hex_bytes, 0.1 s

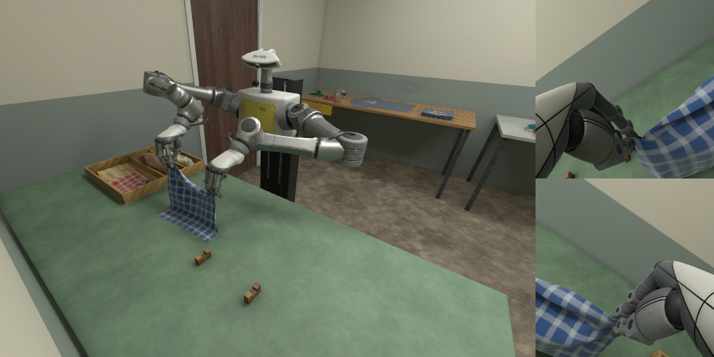R -346 405 796, -6 97 -25, -53 -24 -81, 0, tips 18 46 135, 26 54 136, 8 54 137, -11 52 132. L -161 431 663, -19 97 -16, 56 24 80, 0, tips 19 -52 131, 27 -61 136, 6 -51 132, -11 -53 131. Base. Camera 1410, 1 50 87, 100 -3 0

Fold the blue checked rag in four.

8017AD82E800800800FFF8008008008008008008008008008008008007F78548307FB7F77FCFFF800800800800800800800800800800800800800800800
